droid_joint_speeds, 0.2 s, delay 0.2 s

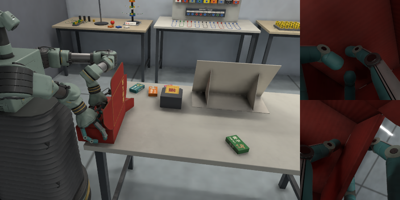R joints 120 26 -130 129 -135 68 -1, 479 -125 814, 47 2 -88, 5 -100 0, 36, tips 0 -26 147, 23 13 147, -23 13 146. L joints 85 24 -85 121 -141 108 65, 439 28 797, 23 -13 -96, 97 6 23, 10, tips 0 -1 146, 16 -10 108, -17 -10 109. Torso joints 205. Base. Camera 808 -880 1469, -12 86 -50, 99 15 1

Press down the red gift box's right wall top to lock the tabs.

[-0.01, -0.01, -0.02, 0.01, -0.03, -0.01, 0.03, 0.75, 0.000, 0.000, 0.000, 0.000, 0.000, 0.000, 0.000, 0.000, 0.000, -0.14, 0.00, -0.07, -0.02, -0.14, -0.07, 0.02, 0.87, 0.000, 0.000, 0.000, 0.000, 0.000, 0.000, 0.000, 0.000, 0.000, 0.068, 0.000, 0.000, 0.00]
